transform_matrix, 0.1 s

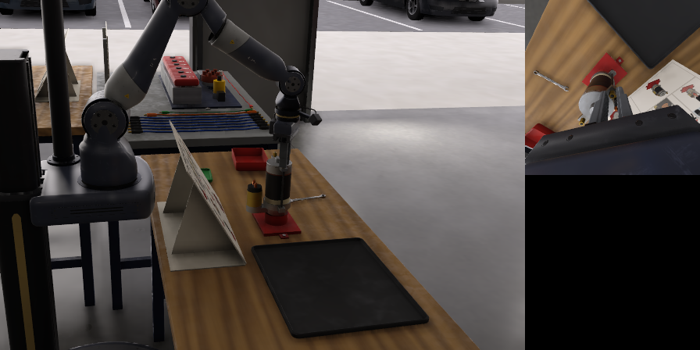R 525 -48 212, -1 1 -100, -51 -86 0, 17. Base. Camera 40 -1538 783, 26 90 -36, 97 -26 4
matrix: 0.858 -0.513 -0.009 0.525 -0.513 -0.858 0.006 -0.048 -0.011 -0.001 -1.000 0.212; gripper: 0.017
base: 0.000 0.000 0.000

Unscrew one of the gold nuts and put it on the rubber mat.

matrix: 0.537 -0.844 -0.003 0.524 -0.844 -0.537 0.005 -0.047 -0.006 0.000 -1.000 0.213
